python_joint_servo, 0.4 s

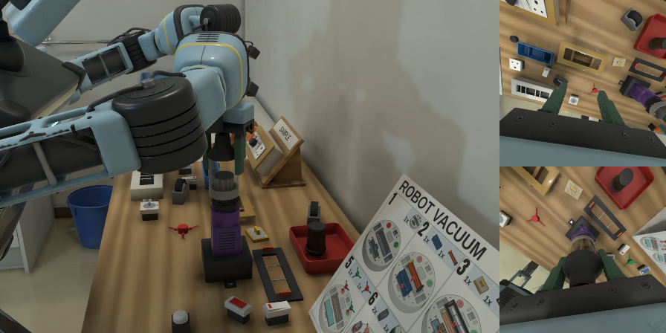R joints 131 0 -86 81 -79 96 -160, 469 73 1012, 1 0 -100, 88 -48 1, 57. L joints 133 62 -82 105 -78 107 -124, 470 348 1046, 0 -1 -100, 19 -98 0, 58. Torso joints 380. Base. Camera 464 -790 1351, 6 93 -37, 100 -6 0
right.servo_j([2.290, 0.005, -1.500, 1.413, -1.381, 1.677, -2.786])
right.gripper.move(0.057)
left.servo_j([2.313, 1.089, -1.434, 1.833, -1.361, 1.873, -2.163])
left.gripper.move(0.058)
torso.move(0.380)
base.move(0.000, 0.000, 0.000)

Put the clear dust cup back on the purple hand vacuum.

right.servo_j([2.259, 0.012, -1.534, 1.434, -1.402, 1.633, -2.529])
right.gripper.move(0.048)
left.servo_j([2.313, 1.087, -1.435, 1.830, -1.362, 1.872, -2.164])
